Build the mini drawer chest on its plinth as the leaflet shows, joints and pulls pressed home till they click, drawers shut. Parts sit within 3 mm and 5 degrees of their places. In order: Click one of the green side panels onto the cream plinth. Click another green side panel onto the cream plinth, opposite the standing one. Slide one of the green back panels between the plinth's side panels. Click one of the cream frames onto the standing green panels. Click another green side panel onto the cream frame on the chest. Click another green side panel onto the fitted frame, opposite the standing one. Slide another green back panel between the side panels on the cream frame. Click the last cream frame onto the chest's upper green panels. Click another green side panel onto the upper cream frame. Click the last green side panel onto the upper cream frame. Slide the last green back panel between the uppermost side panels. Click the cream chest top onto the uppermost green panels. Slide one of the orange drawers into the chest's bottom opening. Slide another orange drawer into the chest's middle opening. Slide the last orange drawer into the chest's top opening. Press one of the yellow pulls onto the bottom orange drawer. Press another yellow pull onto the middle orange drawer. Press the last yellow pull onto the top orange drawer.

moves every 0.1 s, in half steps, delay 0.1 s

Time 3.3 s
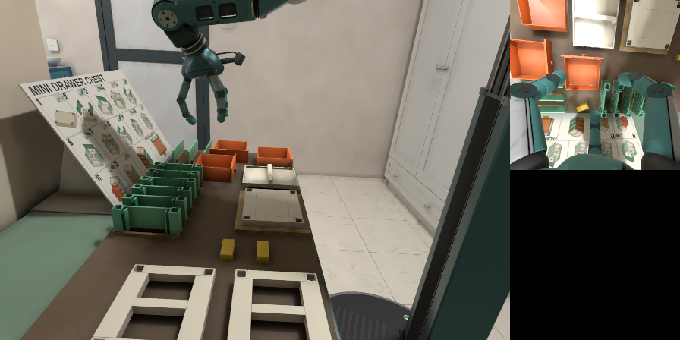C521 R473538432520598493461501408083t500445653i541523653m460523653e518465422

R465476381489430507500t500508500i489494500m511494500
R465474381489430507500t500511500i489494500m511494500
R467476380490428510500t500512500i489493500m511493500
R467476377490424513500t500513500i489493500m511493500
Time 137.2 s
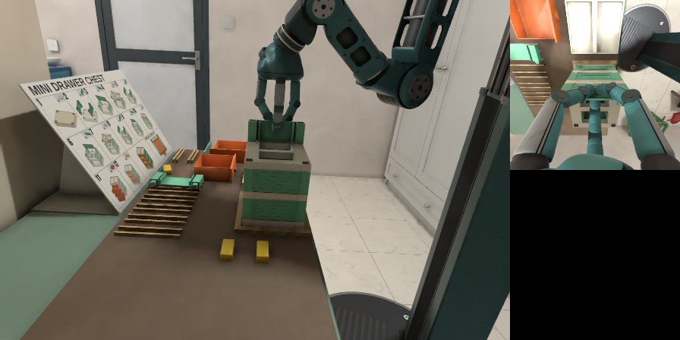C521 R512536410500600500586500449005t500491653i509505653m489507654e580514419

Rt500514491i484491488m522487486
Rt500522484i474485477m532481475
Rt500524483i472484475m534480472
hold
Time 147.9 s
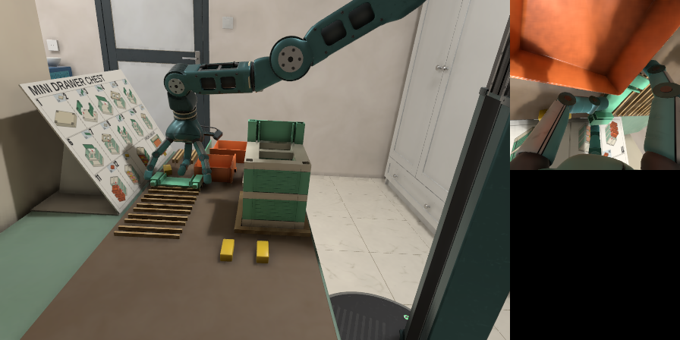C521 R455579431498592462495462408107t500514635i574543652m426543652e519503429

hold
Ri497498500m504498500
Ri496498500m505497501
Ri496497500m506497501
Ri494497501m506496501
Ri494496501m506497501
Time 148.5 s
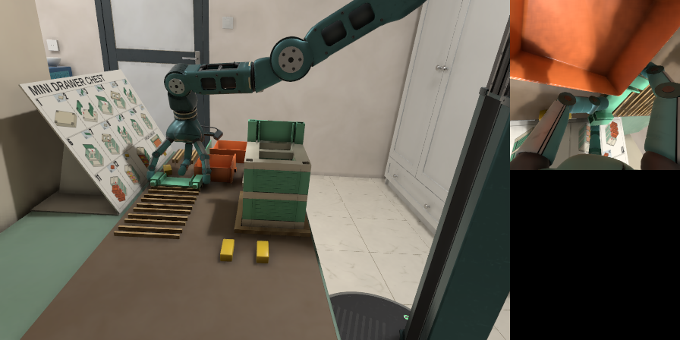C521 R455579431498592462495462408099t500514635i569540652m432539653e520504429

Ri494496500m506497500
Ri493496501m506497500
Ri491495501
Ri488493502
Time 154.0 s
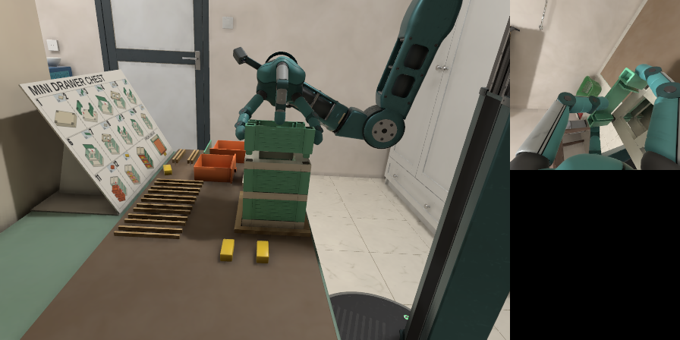C521 R511526375498542409501591542094t500514635i565537652m433539651e575538424

hold
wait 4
R497502501500502500500
R497504501497502501500
R497506501
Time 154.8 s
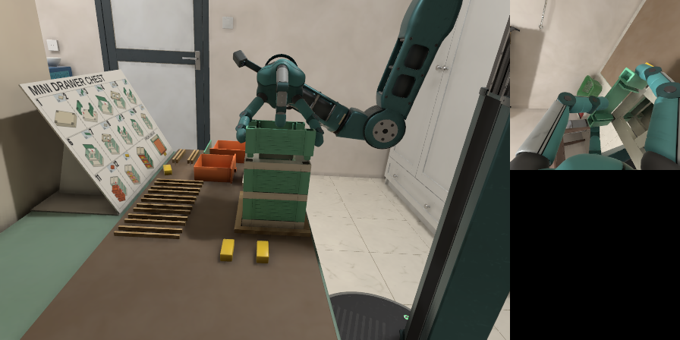C521 R511526375498542409502591542094t500514635i565537652m433539651e575538424

R500506500
R500508500
R500510500
R500512500
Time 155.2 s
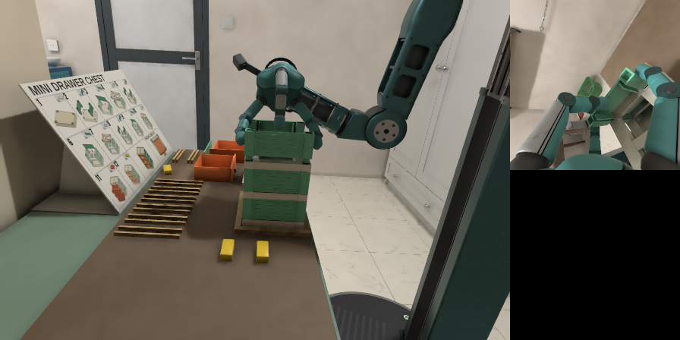C521 R511528375497541409502591541094t500514635i565537652m433539651e576538424

R500512500
R500508500
R500506500
hold
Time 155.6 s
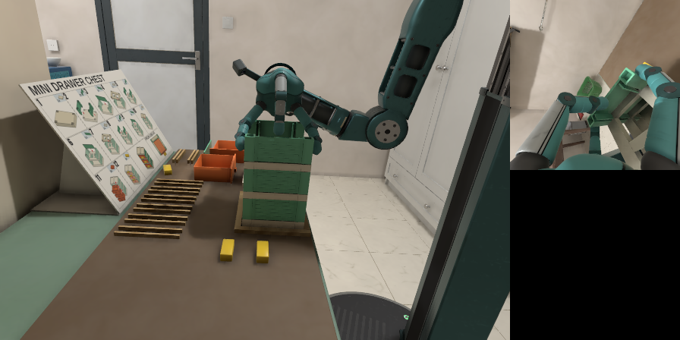C521 R511530375497541409502591541094t500514635i565537652m433539651e576538423

hold
hold
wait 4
Ri501501501m498501501
Ri499500502m500500502
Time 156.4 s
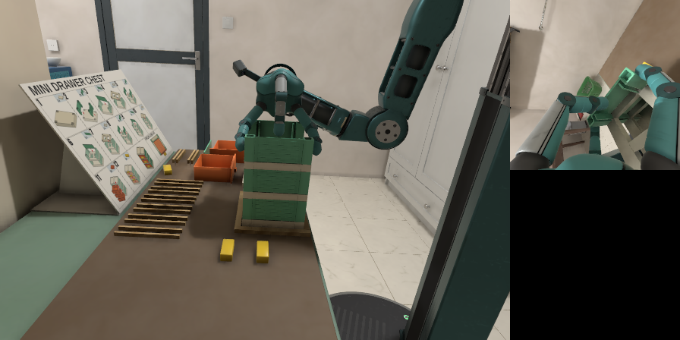C521 R511530375497541409502591541094t500514635i565537652m433539651e576538423

Ri498499503
Rm500500502
Ri500500502m498501501
Ri504503499m496503499
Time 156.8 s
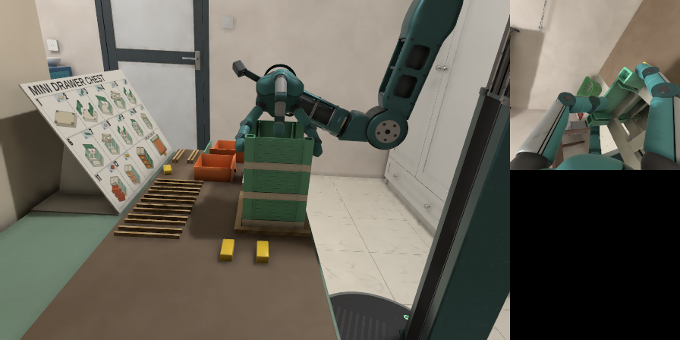C521 R511530375497541409502591541097t500514635i565538654m430540653e576538423

Ri507504497m497502498
hold
Ri503501499m499501500
hold
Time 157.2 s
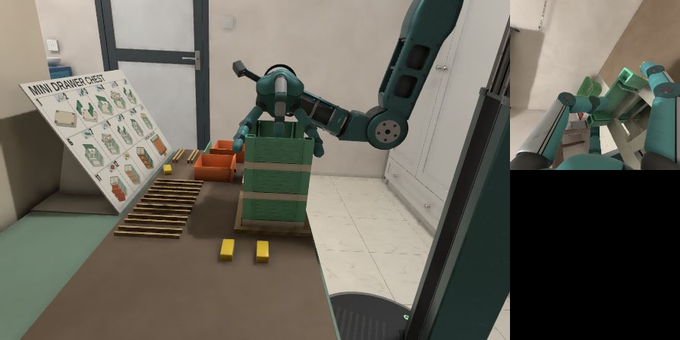C521 R511530375497541409502591541104t500514635i572541652m427542651e576538423

hold
hold
hold
hold
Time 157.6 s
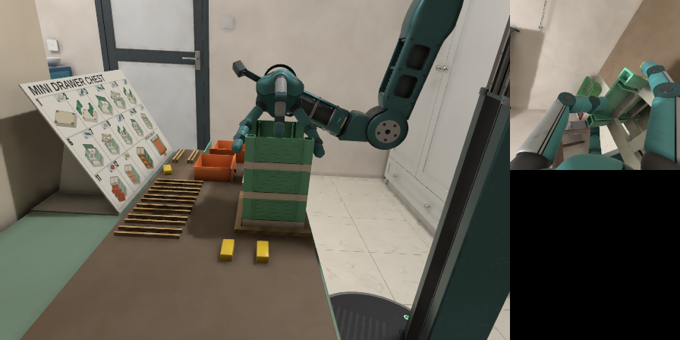C521 R511530375497541409502591541105t500514635i572542652m426543652e576538423

R500476500
R500452500
R500442500
R500450500
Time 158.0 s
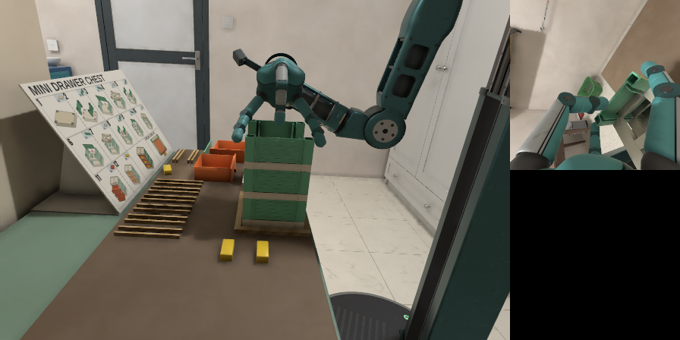C521 R511524375497541409502591541105t500514635i572541652m426542652e575538424

R500468500
hold
hold
hold
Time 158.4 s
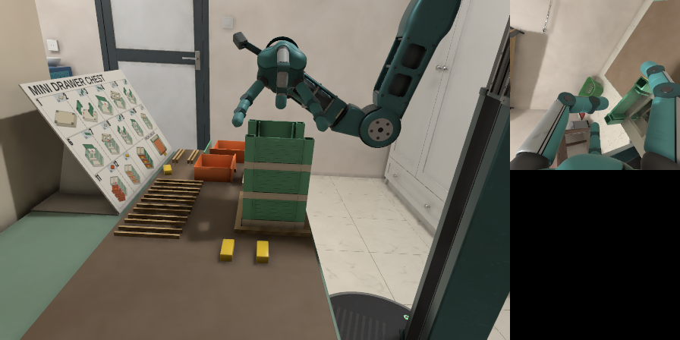C521 R511518375497541409502591541105t500514635i572541652m426542652e573538424

hold
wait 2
R500496500
R500486500e500484500
R500470500e502466501
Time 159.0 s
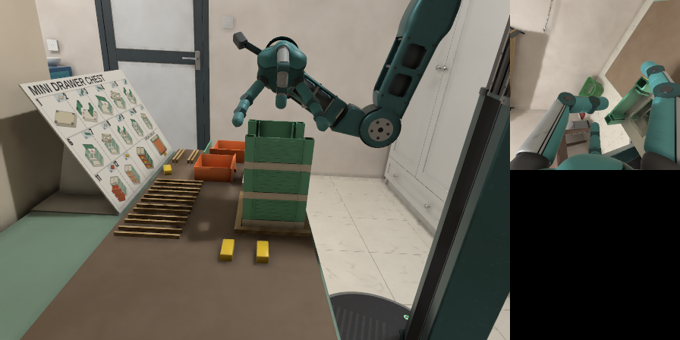C521 R511518375497541409502591541105t500514635i572541652m426542652e573538424

R500456500e500456500
R500446500e496456500
R500446500e496456500
R500456500e500458500
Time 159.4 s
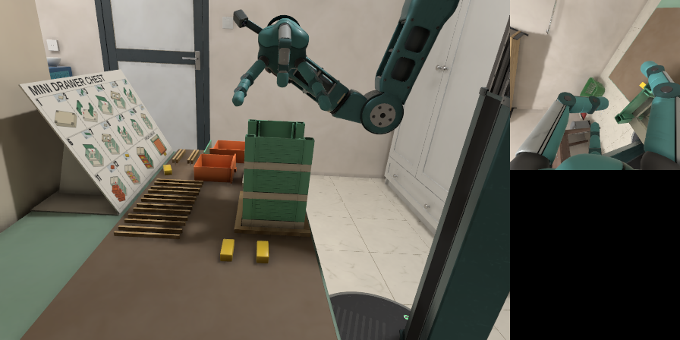C521 R511508375497541409502591541105t500514635i572541652m426542652e572530424

R500460500e502458501
R502460501e502458501
R502458501e502458501
R500460500e502458501
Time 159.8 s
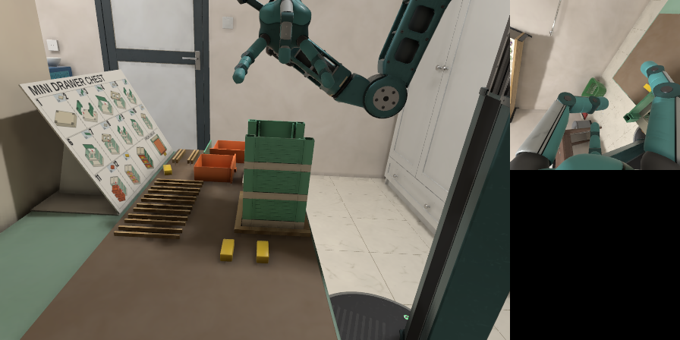C521 R511499375497541409502591541105t500514635i572541652m426542652e572521424

R500468500e504458500
R500482500e505472499
hold
hold
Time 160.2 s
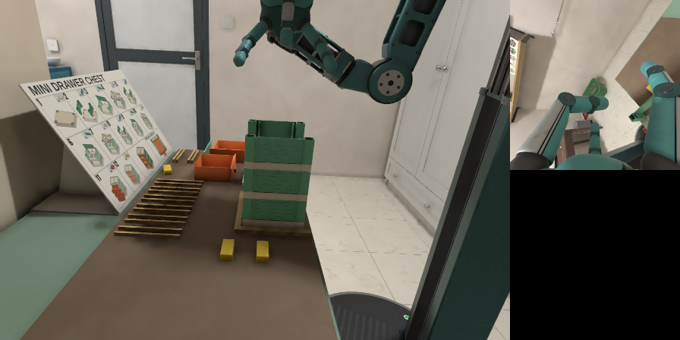C521 R511493375497541409502591541105t500514635i572541652m426542652e573512424

hold
hold
R500524500520502505500t500494505i499499500m503498501
R503550499543504509500t500466518i494496500m507496501
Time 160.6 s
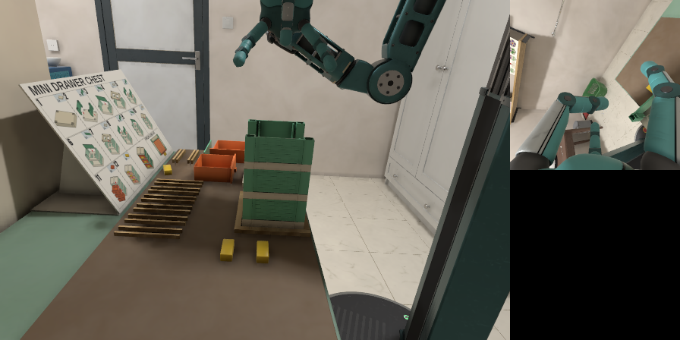C521 R511494375497541409502591541105t500514635i572541652m426542652e573513424

R505564499566506513500i489494500m512493500
R505568499582508514500i490494500m510494500
R504568500585510516500i490494500m510494500
R503564499583510515500i490494500m510494500
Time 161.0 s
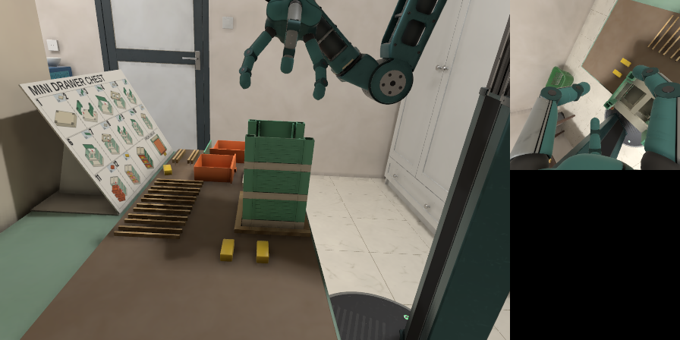C521 R512509375488580441498559581089t500481652i560535653m439535652e572512422

R503562499577510514500i490494500m510494500
R503560499566508513500i490494500m510494500
R502556501550506510500i490494500m510494500
R502548501533504507500i490494500m510494500
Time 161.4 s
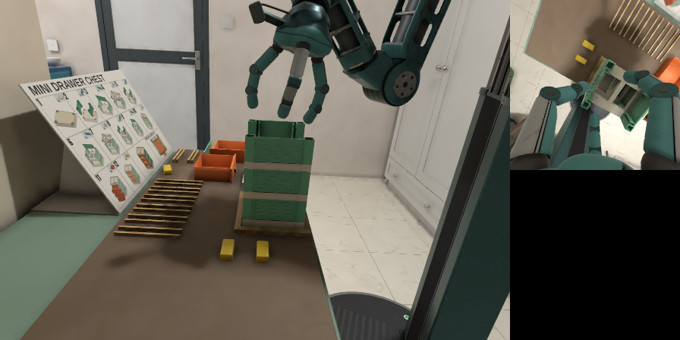C521 R512522376479597486500515599073t500480653i549529653m450529652e572512416

R501530503i490494500m510494500
R501510503503500502500i490494500m510494500
Ri490494500m510494500
R500500500500500500500i489494500m511494500
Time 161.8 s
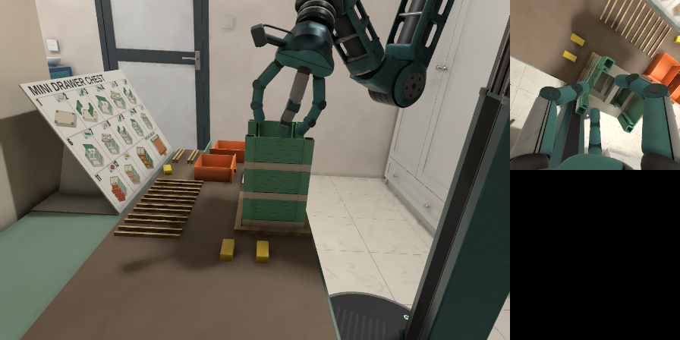C521 R512528377475597501501500600052t500480653i536521653m464521653e575513415

Ri489494500m511494500
Ri489494500m511494500
Ri489494500m511494500
Rt500504498i496498498m504498498
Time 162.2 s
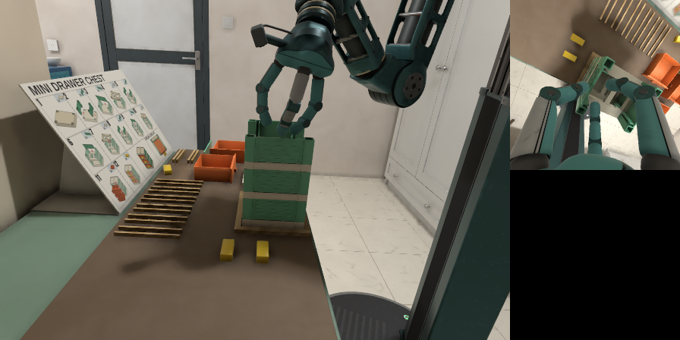C521 R512528377475597501501500600032t500480653i523513653m477514653e575513415

Rt500511495i489493494m511493494
Rt500499500i499500500m501499500
R500502500t500502499i494496498m506496498
R498516499t500506497i489494495m511494495
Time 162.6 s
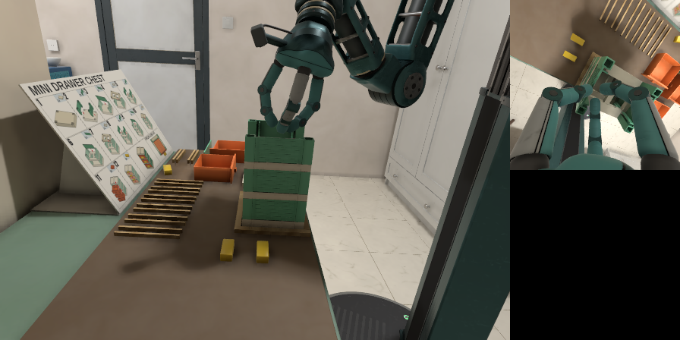C521 R512528377475597501501500600018t500485651i516509650m484509650e575513415

R498530499t500510495i487492493m513492493
R500536500t500493503i506503504m495503504
R502532501
R502524501t500489505m490506506
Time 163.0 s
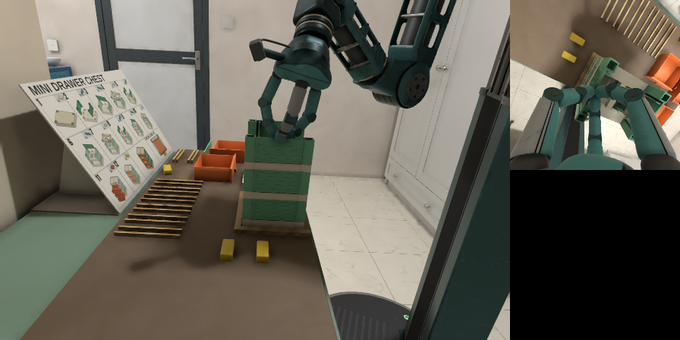C521 R512534377476597501502500600009t500486650i511506649m489506649e577513416

hold
Rt500499500m499501500
hold
Rt500503500i498499500m503498500
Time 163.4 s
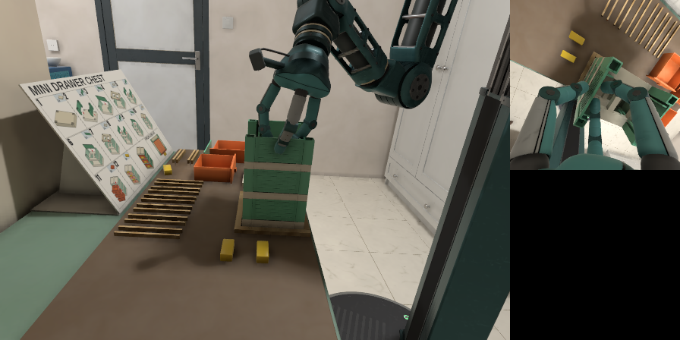C521 R512536377476597501501500600023t500480652i517510652m483510653e579513417

Rt500504500i496498500m504498500
Rt500505500i496497500m504498500
Rt500505500i495497500m505497500
Rt500505500i495497500m504497500
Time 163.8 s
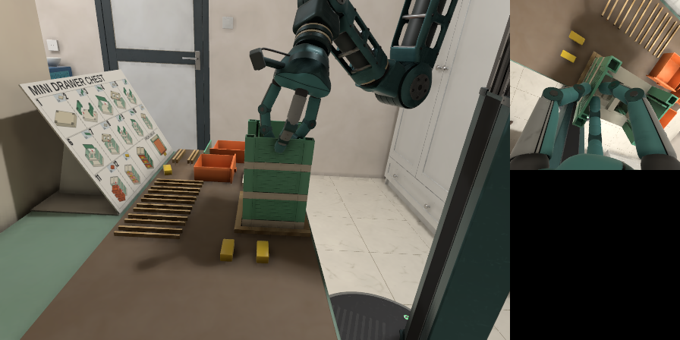C521 R512536377475597501501500600014t500484652i513508653m486508653e579513417

Rt500501500i495497500m505497500
Rt500499500i495497500m505497500
Ri495497500m506497500
Ri496497499m506497499
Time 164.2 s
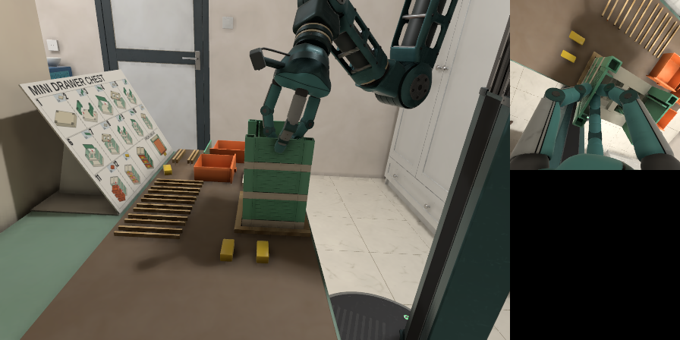C521 R512536377475597501501500600006t500485653i508504653m491505653e579513417

Rt500511495i489494492m511493492
Rt500518491i481489485m519489485
Rt500520489i477487481m523487481
hold
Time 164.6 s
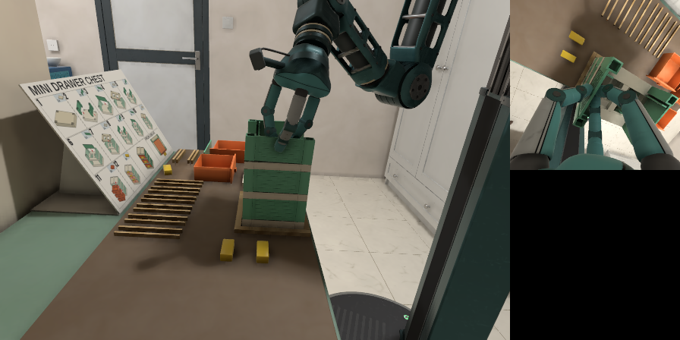C521 R512536377475597501501500600001t500488652i506503652m494503652e579513417

Rt500519489i477487481m523487481
Ri476486481m524486481
Rm524486480
Rt500520489i475486480m525486480
R500500500498500499500t500521488i474485479m525485479
R499504502495500497500t500521487i474485478m526485478
R498510503494500494500m527485477
R498516503t500522486i473484477
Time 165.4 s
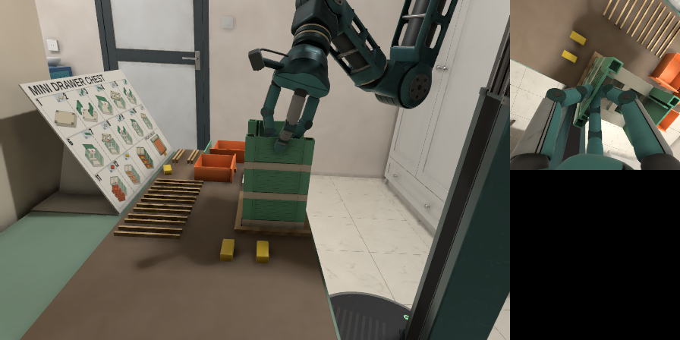C521 R512537377477597498501502600000t500488652i505503651m495503652e579513417

R499520502t500524485i471484475m528484475
R499520502i471483474m529483474
R501518503501500498500
R499510502
